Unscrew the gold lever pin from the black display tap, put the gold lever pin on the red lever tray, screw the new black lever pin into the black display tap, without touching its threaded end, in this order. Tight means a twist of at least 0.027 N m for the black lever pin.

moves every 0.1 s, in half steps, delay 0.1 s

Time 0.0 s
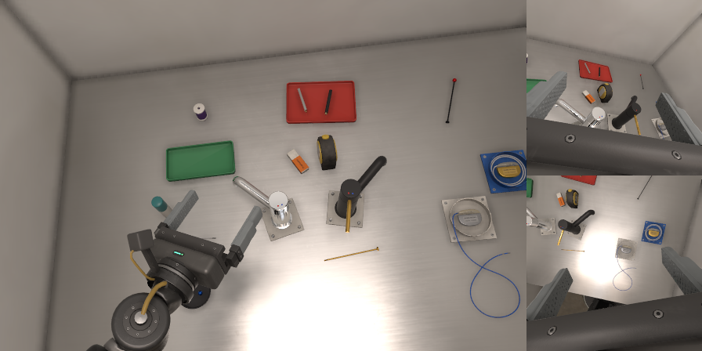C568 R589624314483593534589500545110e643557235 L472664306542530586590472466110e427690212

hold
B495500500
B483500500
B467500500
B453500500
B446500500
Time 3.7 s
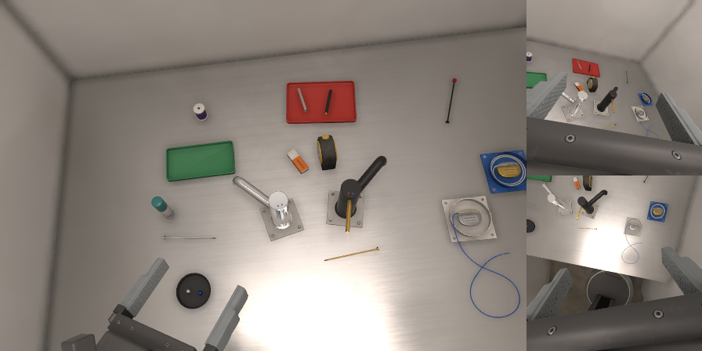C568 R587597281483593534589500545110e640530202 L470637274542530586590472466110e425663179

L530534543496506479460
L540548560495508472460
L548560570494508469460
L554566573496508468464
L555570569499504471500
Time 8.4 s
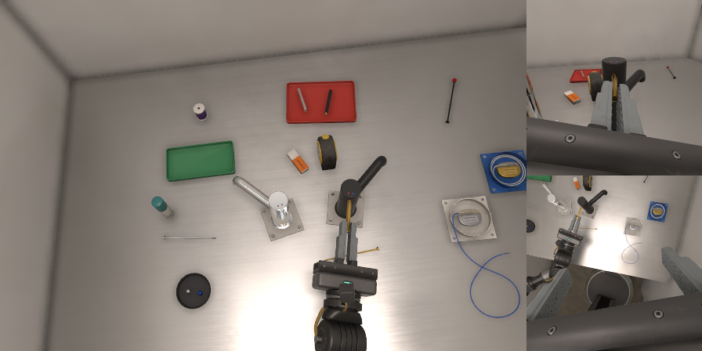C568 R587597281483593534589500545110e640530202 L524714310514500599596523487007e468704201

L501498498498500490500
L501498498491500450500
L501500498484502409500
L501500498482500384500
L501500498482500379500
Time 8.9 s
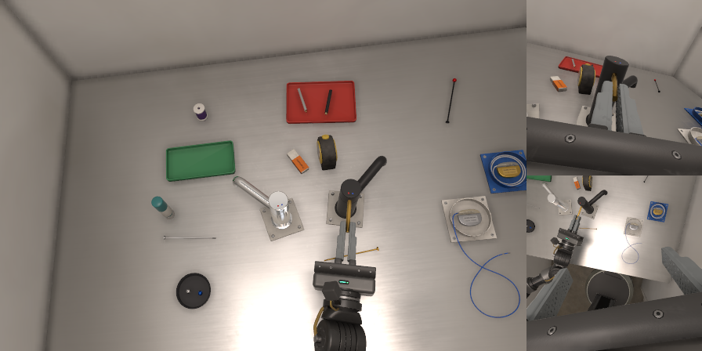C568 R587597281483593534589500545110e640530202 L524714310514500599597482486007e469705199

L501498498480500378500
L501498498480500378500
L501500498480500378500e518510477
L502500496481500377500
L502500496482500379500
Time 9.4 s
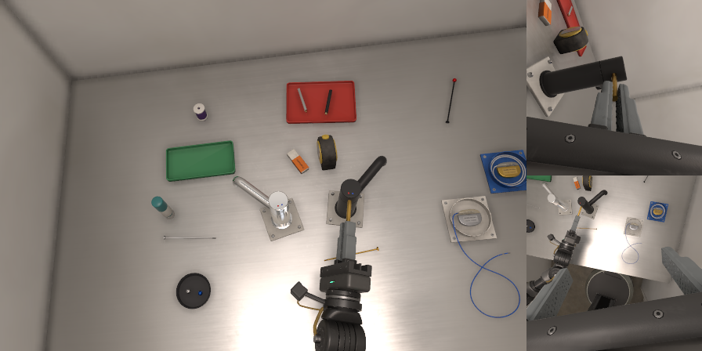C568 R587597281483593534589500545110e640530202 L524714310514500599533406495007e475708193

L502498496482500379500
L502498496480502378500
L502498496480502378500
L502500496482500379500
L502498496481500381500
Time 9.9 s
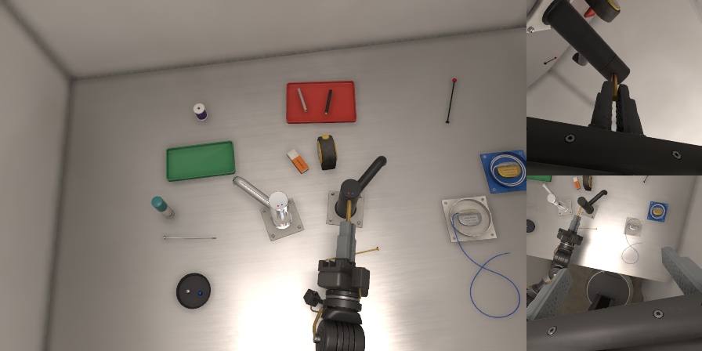C568 R587597281483593534589500545110e640530202 L524714310514500599436424509007e481711187

L502498496480500378500
L502498496480500378500e528508481
L502500496482500379500
L502500496480502378500
L502498496481502377500
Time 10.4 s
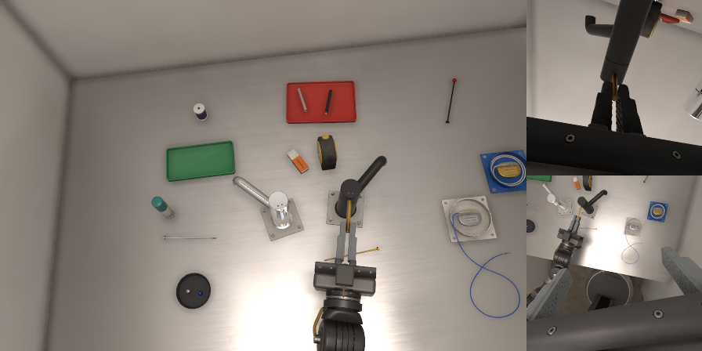C568 R587597281483593534589500545110e640530202 L524714310514500599402517514007e489713183

L502498496479500380500
L500498496481500381500
L501498494480500378500
L501498494482500379500
L501498494482500379500
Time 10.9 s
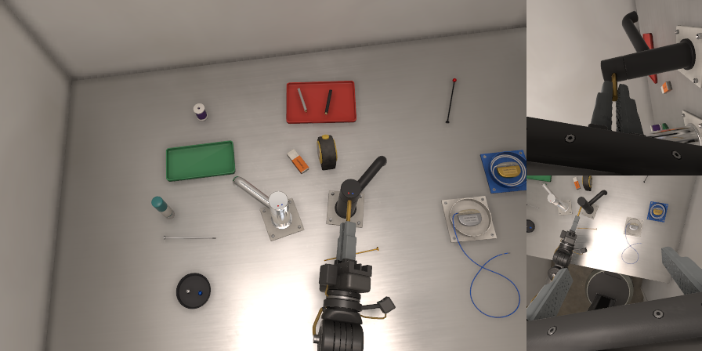C568 R587597281483593534589500545110e640530202 L524714310514501599466594504007e499715179

L501498494481500377500
L501498494482500379500
L501498494482500379500e538500492
L501498494480500378500
L501498494480500378500
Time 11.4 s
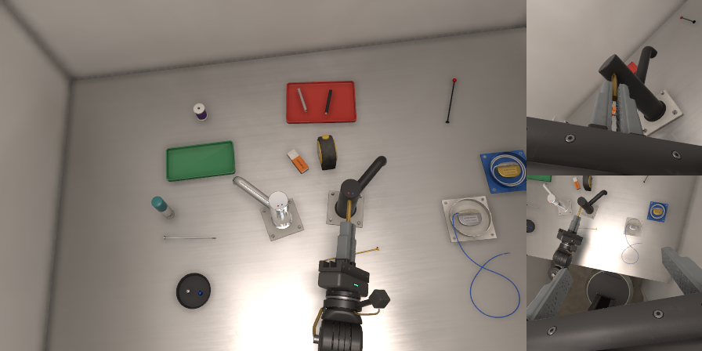C568 R587597281483593534589500545110e640530202 L524714310514500599563577491007e510716178

L501498494482500388500
L501498494489500428500
hold
L501498494500500496500
hold
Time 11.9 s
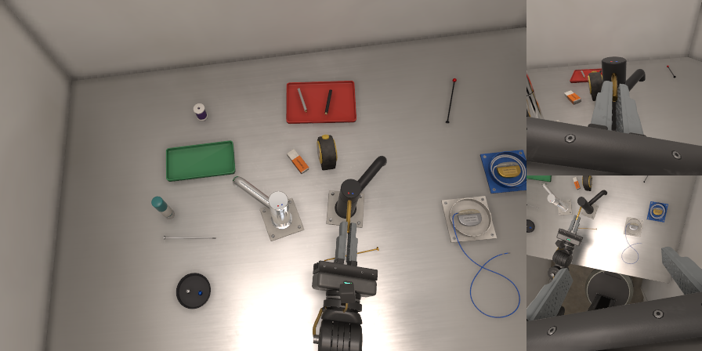C568 R587597281483593534589500545110e640530202 L524714309514500599596524486007e517715177

L501498494500500500510
L501498494502500501509
hold
hold
L499502502499500502500
L499502502504500528500
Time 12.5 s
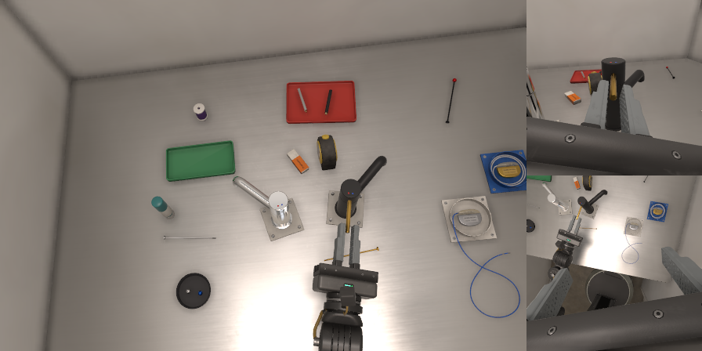C568 R587597281483593534589500545110e640530202 L524713308514499599596524487016e517715177

L500500500510500567500
L500500500516500600500
L500500500518500612500
L500500500518500616500e455500505
R500500500 L500500500519500614500
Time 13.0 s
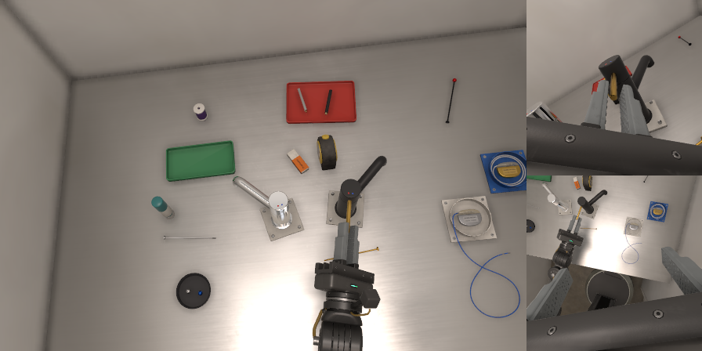C568 R587597281483593534589500545110e640530202 L524714309514500599567573490016e511715177

L502500501521500615500
L502500501519500614500
L500500500518498616500
L500498500520498617500
L500500500521500615500
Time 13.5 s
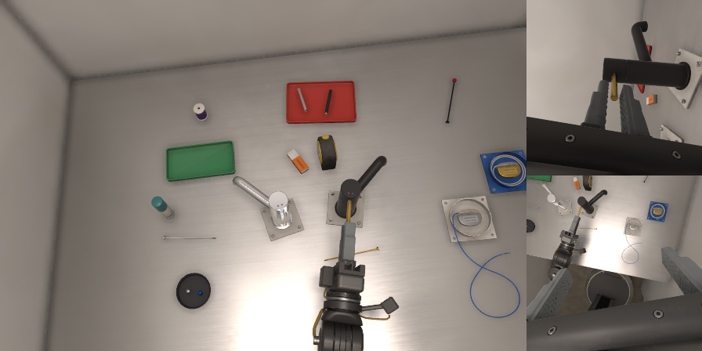C568 R587597281483593534589500545110e641530202 L524714309514500599476597503016e501715178

L500500500518500616500e454494515
L500500500518500616500
L500498500519500614500
L500500500519500614500
L502500501519498614500
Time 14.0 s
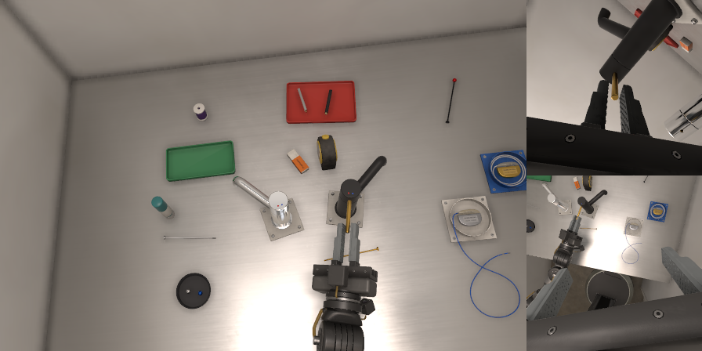C568 R587597281483593534589500545110e641530202 L524714309514500599406532514016e491714182

L502500501520498617500
L500500500519500614500
L500500500519500614500
L500498500519500614500
L502500501519500614500
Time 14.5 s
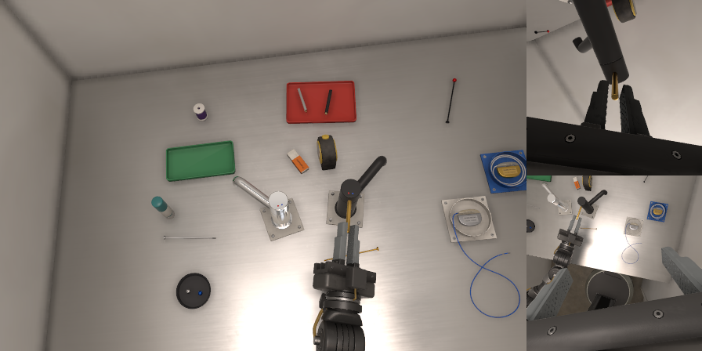C568 R587597281483593534589500545110e641530202 L524714309514500599422438511016e483712186

L500500500518500616500
L500500500519498614500
L499498502521498615500
L500500500520500617500
L502500501519500614500
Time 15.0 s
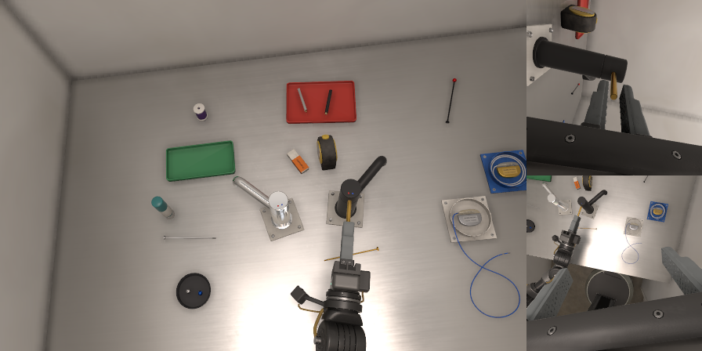C568 R587597281483593534589500545110e641530202 L524714309514500599509400499016e477709191

L500500500519500614500e475486528
L500500500518500616500
L499500502518500616500
L502500501519500614500
L500500500518500597500
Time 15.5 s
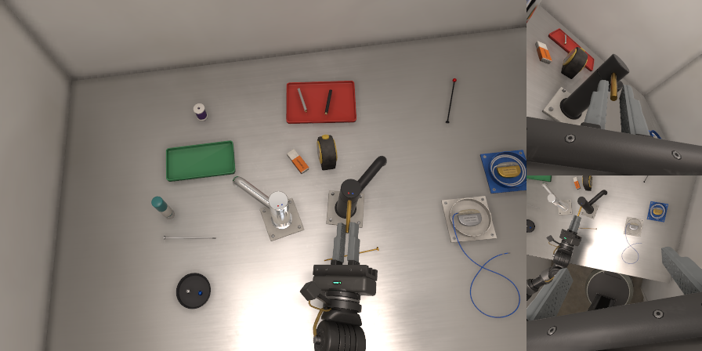C568 R587597281483593534589500545110e641530202 L524714309514501599588453488016e471706197

L500500500511500566500
L500498500507500544500
L500498500507500535500
L501500498507500534500
L504500502507500534500e490490524
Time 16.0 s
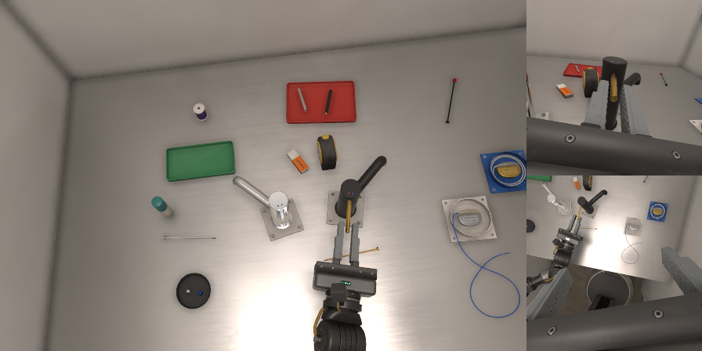C568 R587597281483593534589500545110e641530202 L524714309514500599598510486016e468704200

L504500502506500533500e473470558
L499498502502500520500e472470556
L496500500
hold
L501500498500500500484
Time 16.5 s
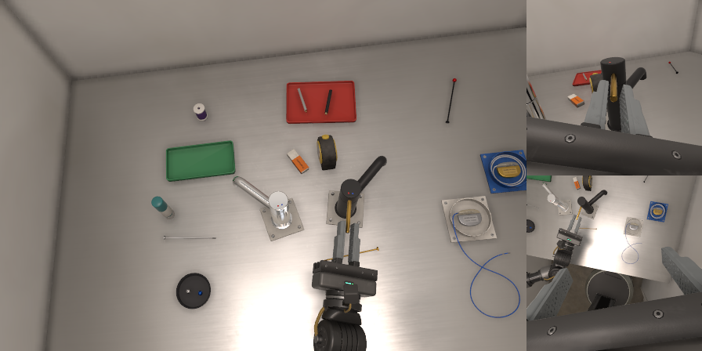C568 R587597281483593534589500545110e641530202 L524714310514500599594531486016e464700208

hold
hold
hold
L500500500498500490500
L500500500492500453500
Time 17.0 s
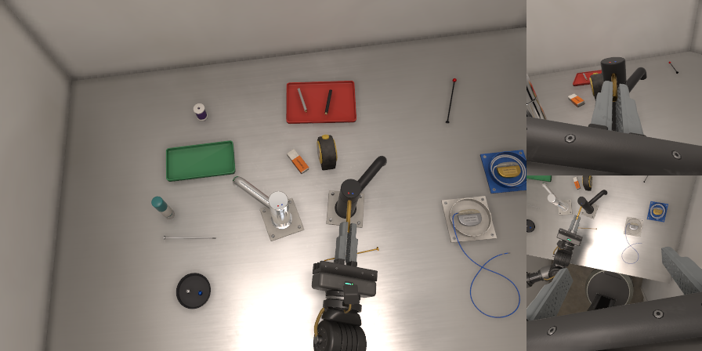C568 R587597281483593534589500545110e641530202 L524714309514500599594531486006e464700208

L500500500485500413500
L500500500481500390500
L500500500480500383500e510510482
L501500498480500383500
L503500499481500386500
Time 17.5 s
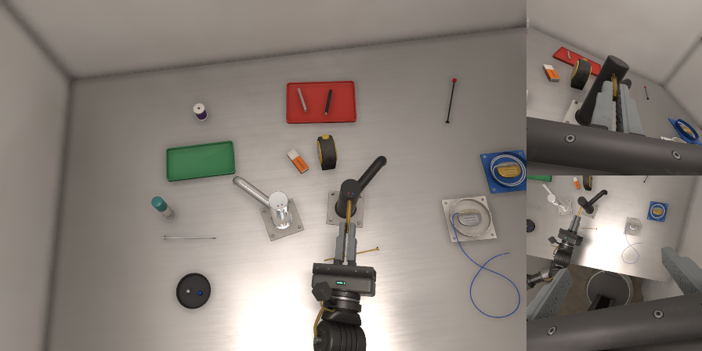C568 R587597281483593534589500545110e641530202 L524714309514500599592463487006e466702204

L503500499481500386500
L503500499481502386500
L503500499481502386500
L503500499481502386500e510508481
L503500499481502386500
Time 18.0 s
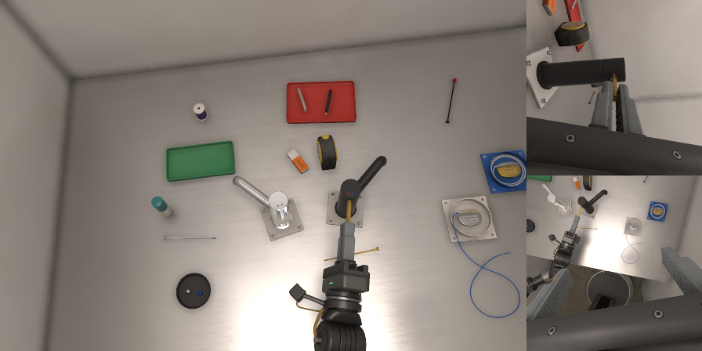C568 R587597281483593534589500545110e641530202 L523714309514500599520402497006e470705198

L503498499481502386500
L503498499481502386500
L503498497481500386500
L502498496482500384500
L502498496482500384500e518510479
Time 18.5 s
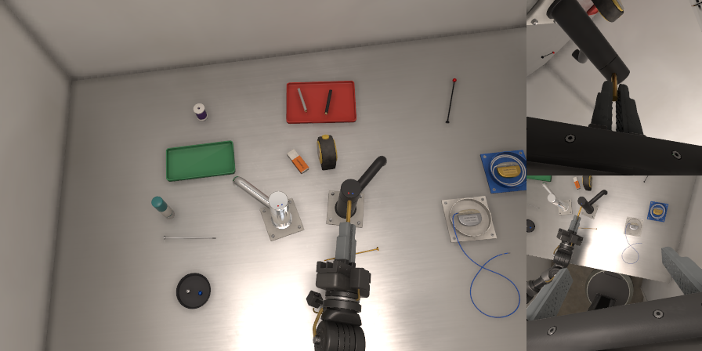C568 R586597281483593534589500545110e641530202 L524714309514500599429430510006e474708193

L502498496481500386500
L502498496481500386500
L502498496482502384500
L502498496481502386500
L502498496481500386500
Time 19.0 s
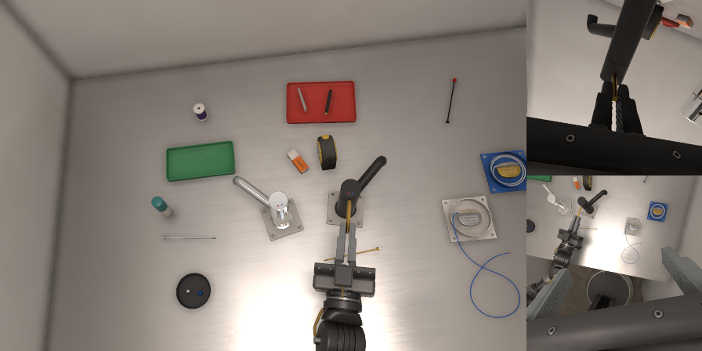C568 R587597281483593534589500545110e641530202 L524714309514500599403522514006e480711188

L502498496482500384500
L500498496482500384500e528508481
L500498496481500386500
L500498496482500384500
L500498496482500384500
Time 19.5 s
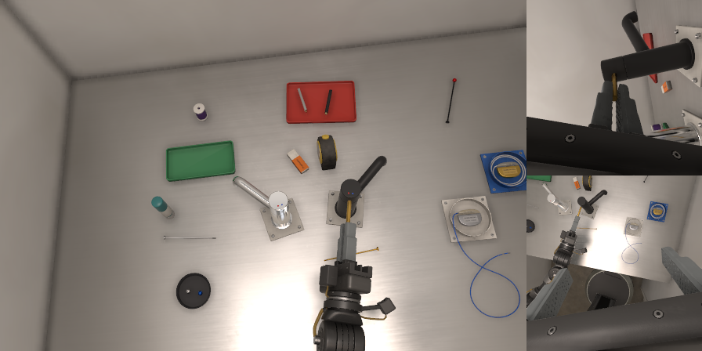C568 R587597281483593534589500545110e641530202 L524714309514500599465594505006e487713183

L500498496482500384500
L500498496481500386500e530506485
L500500496481500386500
L500500496482500384500
L500500496483500386500
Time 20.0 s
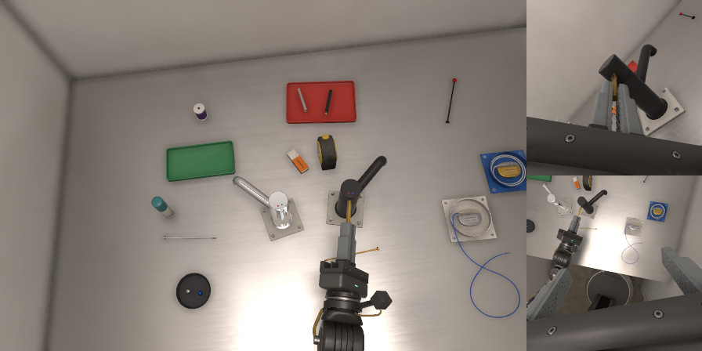C568 R587597281483593534589500545110e641530202 L524714309514500599559580491006e496715180

L500500496484500395500
L500500496490500433500
hold
hold
hold
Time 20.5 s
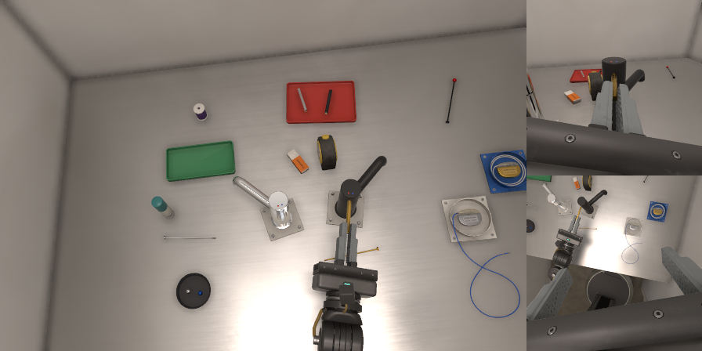C568 R587597281483593534589500545110e640530202 L524714309514500599596523486006e503715178

L500500496500500500510
hold
hold
L501500498
L500500500502500512500
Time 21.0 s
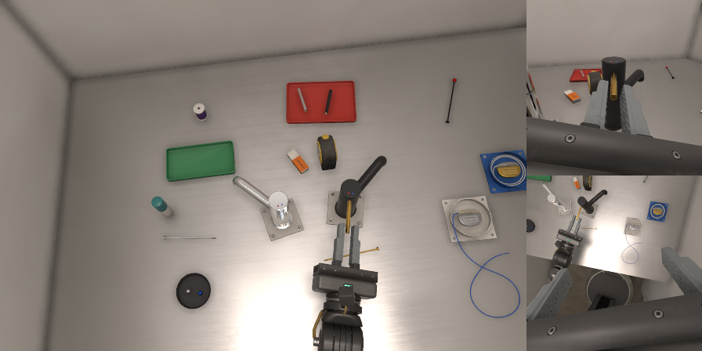C568 R587597281483593534589500545110e640530202 L524714308514500599597522486016e503715177

L500500500508500549500e478498506
L499500502515500589500
L500500500519500610500
L500500500519500614500
L500500500519500614500e461494516
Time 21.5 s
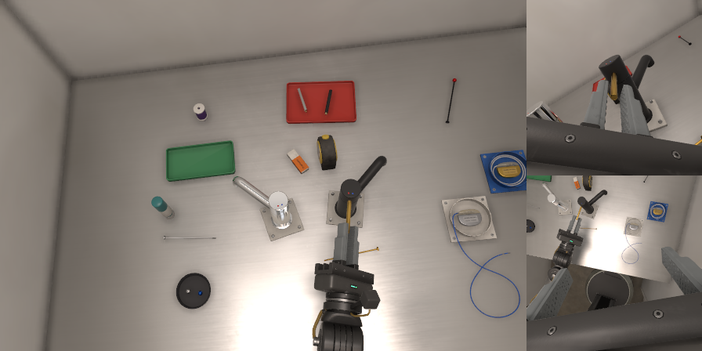C568 R587597281483593534589500545110e641530202 L524714308514500599567573490016e498715179

L501500503519500614500
L499500502518498616500
L500500500519498614500
L501498498521500615500e462490519
L500500500519500614500
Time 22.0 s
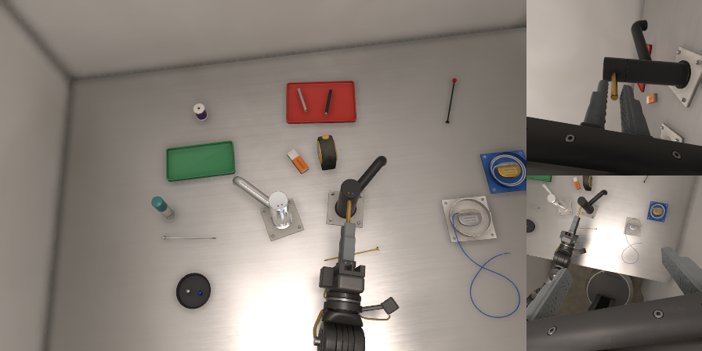C568 R587597281483593534589500545110e641530202 L524714309514500599476597503016e490713182

L499500502519500614500
L500500500519500614500
L500498500519500614500
L500498500518498616500
L502500501519498614500e472490525
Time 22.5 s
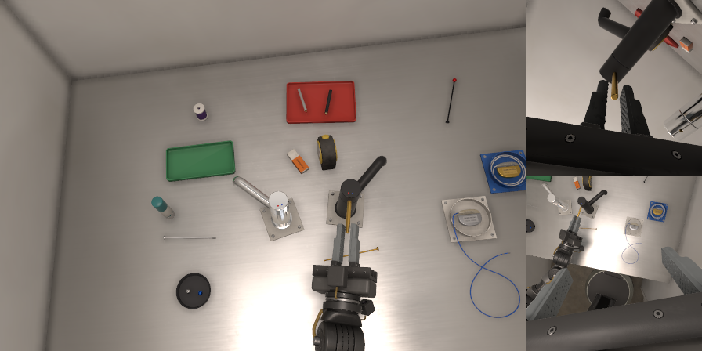C568 R587597281483593534589500545110e641530202 L524714309514500599406532514016e481711186

L500500500519500614500
L499500502519500614500
L499500502518500616500
L500500500520498617500
L500500500521500615500
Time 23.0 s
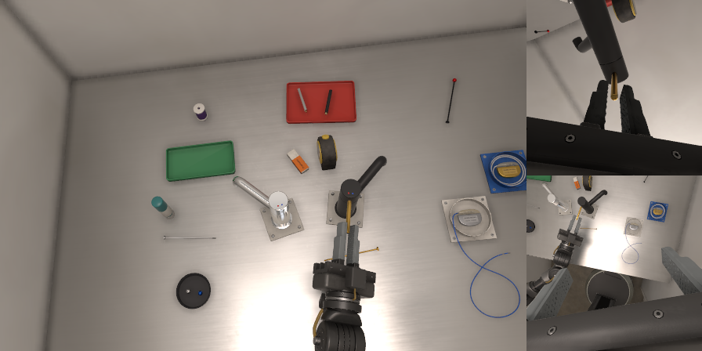C568 R587597281483593534589500545110e641530202 L524714309514500599422438511016e474708192

L502500501519500614500
L499498502518500616500
L500500500520498617500e482486527
L500500500521500615500
L502500501519500614500
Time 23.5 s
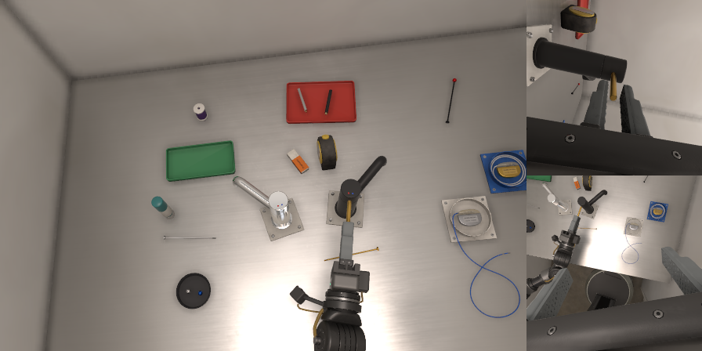C568 R587597281483593534589500545110e641530202 L524714309514500599509400499016e470705197

L500500500519498614500
L502500501520498617500
L500498500519500614500
L500498500518500616500
L500500500519500614500
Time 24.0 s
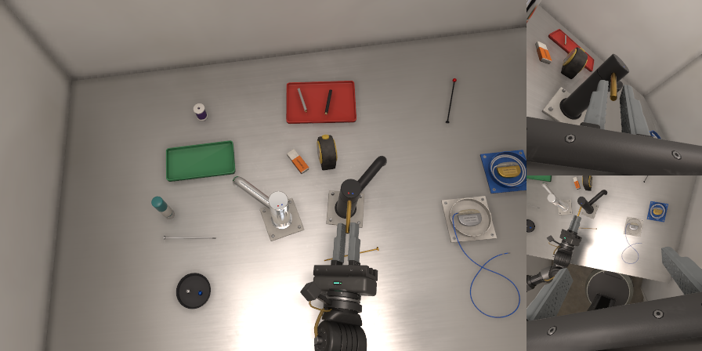C568 R587597281483593534589500545110e641530202 L524714309514500599587453488016e466703203

L502500501521500615500
L500500500518500606500e489488526
L500500500510500567500
L500500500505500528500
hold
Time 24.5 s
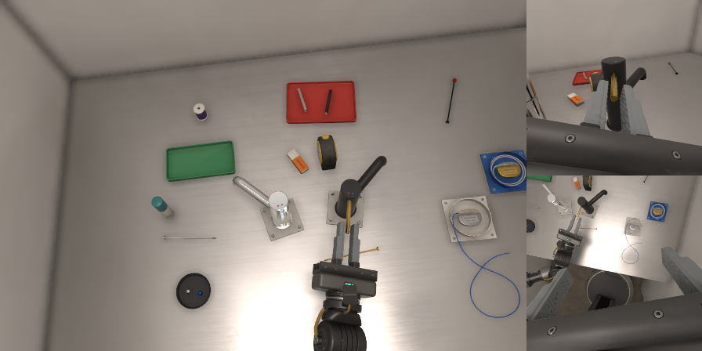C568 R587597281483593534589500545110e641530202 L524714309514500599594531486016e464700208

L500500500500500500483
hold
hold
hold
L500500500498500488500
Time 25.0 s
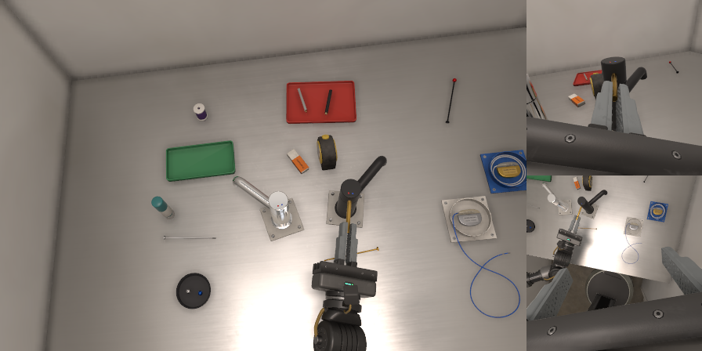C568 R587597281483593534589500545110e640530202 L524714309514500599594531487007e464700208

L500500500492500451500
L500500500485500413500
L501500498481500392500
L501500498481500386500
L501500498482500384500
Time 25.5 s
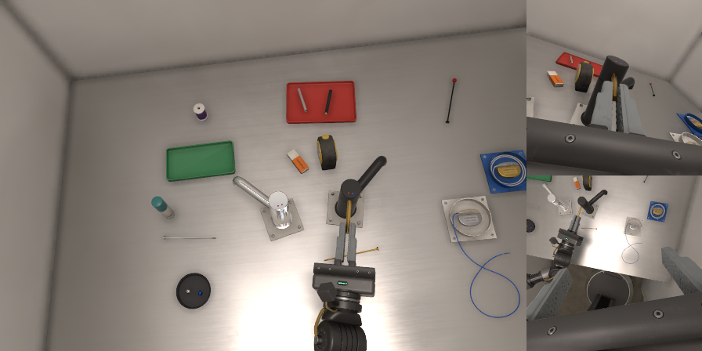C568 R587597281483593534589500545110e640530202 L524714309514500599595473487007e465702205

L501500498481502386500e508508482
L501500498481502386500
L501500498481502386500
L501500498482502384500
L501500498481500386500
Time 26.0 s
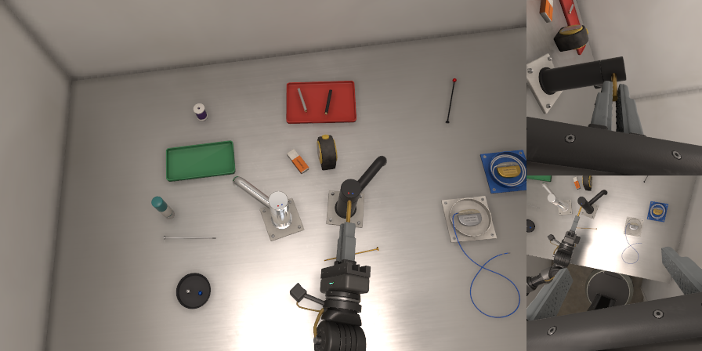C568 R587597281483593534589500545110e641530202 L524714309514500599529404496007e468704200

L502498496481500386500
L502498496481500386500e515508480
L502498496482502384500
L502498496482502384500
L502498496481500386500
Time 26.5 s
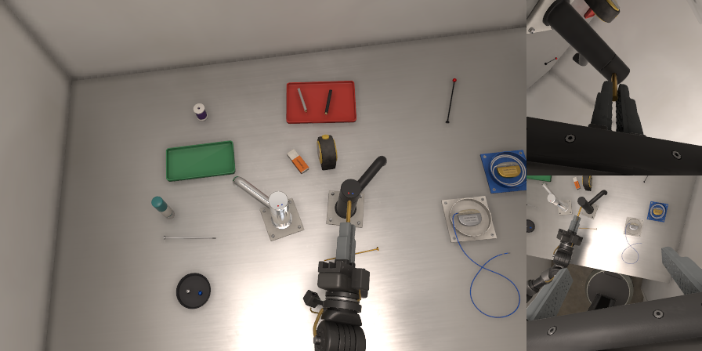C568 R587597281483593534589500545110e641530202 L524714309514500599437423509007e472707195

L502498496482500384500
L502498496481500386500
L502498496481500386500
L502498496481500386500e522510479
L502498496482500384500
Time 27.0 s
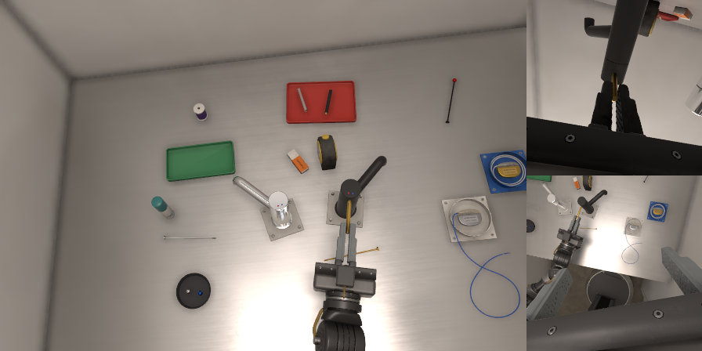C568 R587597281483593534589500545110e641530202 L524714309514500599402512514007e478710189

L502498496481500386500
L500498496482500384500
L500498496482500384500
L500498496481500386500e528508481
L500498496481500386500
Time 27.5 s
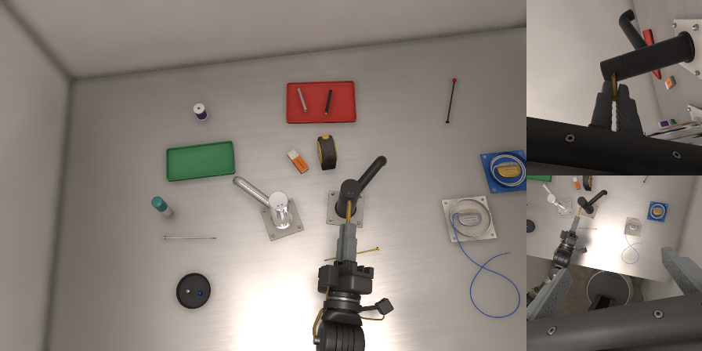C568 R587597281483593534589500545110e641530202 L524714309514500599457590506007e486712184

L500498496482500384500
L500498496482500384500
L500500496482500384500e533506484
L500500496481500386500
L501500494481500386500
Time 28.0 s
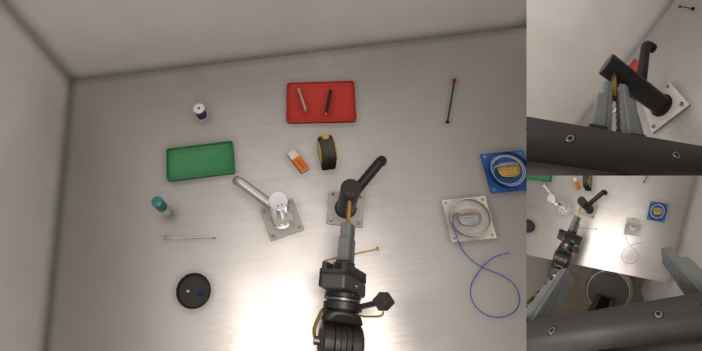C568 R587597281483593534589500545110e641530202 L524714309514500599551586493007e494714180

L501500494481500386500
L501500494482500394500
L501500494488500432500
L501500494495500472500
hold
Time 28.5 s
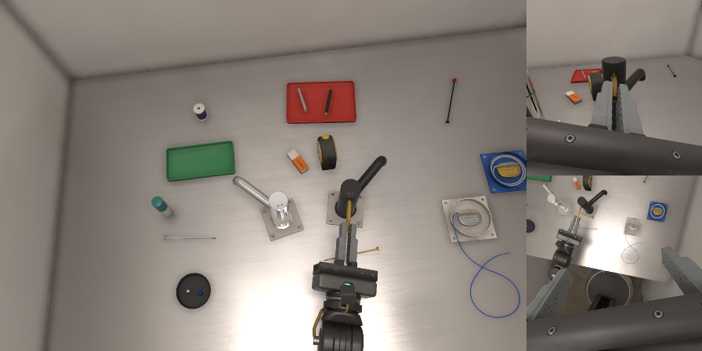C568 R587597281483593534589500545110e641530202 L524714309514500599596523487007e503715178

hold
L501500494500500500510
L501500494500500500509
hold
hold
L500500500502500512500
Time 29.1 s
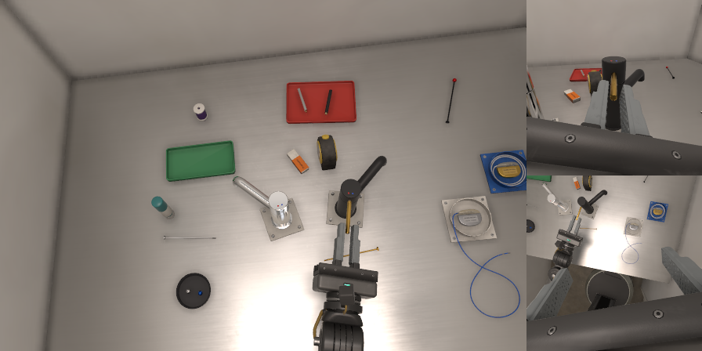C568 R587597281483593534589500545110e641530202 L524714308514500599597522487016e503715177

L499500502508500549500e475498507
L501500503515500589500
L499500502518500612500
L500500500519500614500
L500500500520500617500
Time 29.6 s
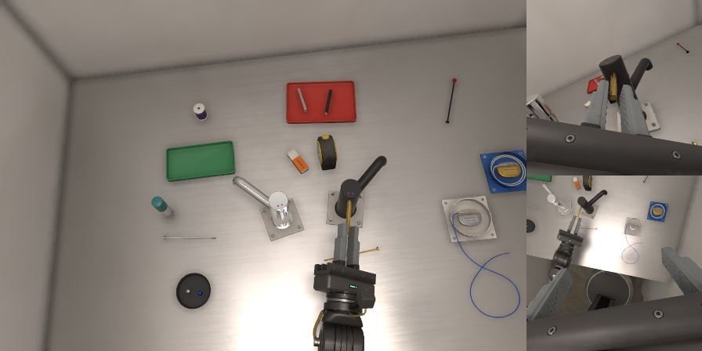C568 R587597281483593534589500545110e641530202 L524714308514500599575566489016e498715179

L500498500520500617500e458492517
L499498502518500616500
L500500500519500614500
L502500501519500614500
L500500500519500614500
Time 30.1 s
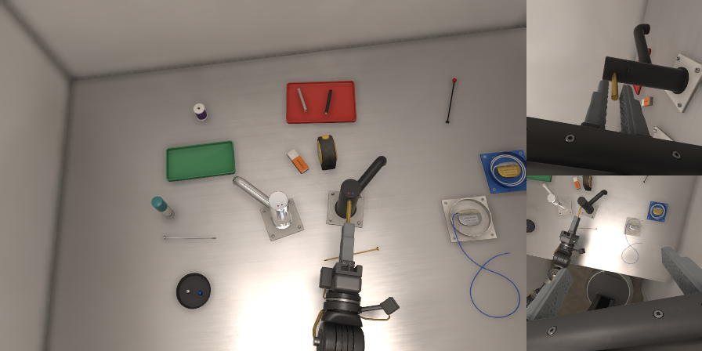C568 R587597281483593534589500545110e641530202 L524714309514500599485599502016e488713182

L500498500519500614500e466490523
L500500500519500614500
L500500500520498617500
L500500500520498617500
L500500500519500614500
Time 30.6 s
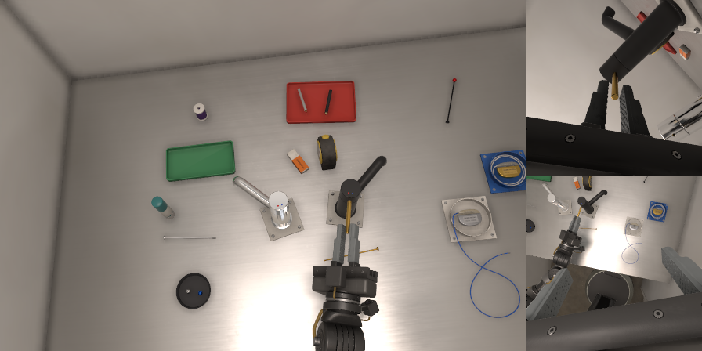C568 R587597281483593534589500545110e641530202 L524714309514500599410542513016e481711187

L500500500519500614500e469488526
L499500502518500616500
L500500500518498616500
L499498502520498617500
L502500501519500614500
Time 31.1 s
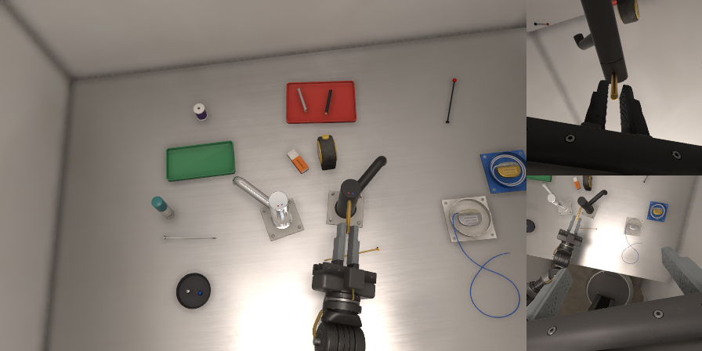C568 R587597281483593534589500545110e641530202 L524714309514500599417446512016e474708192

L502500501519500614500
L500500500519500614500
L500500500519500614500e480486526
L499498502521500615500
L500500500520500617500
